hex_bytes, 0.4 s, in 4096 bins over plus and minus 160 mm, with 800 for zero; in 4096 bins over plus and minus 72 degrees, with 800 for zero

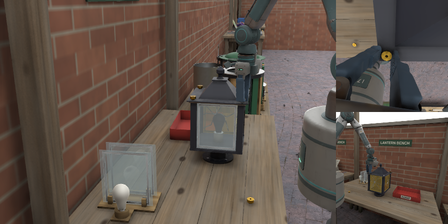R 298 379 1438, -1 100 0, 49 0 87, 28. Base. Camera 684, 0 29 96, 100 1 0

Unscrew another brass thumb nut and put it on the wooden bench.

7FF7EE80580180181FC8E800800800
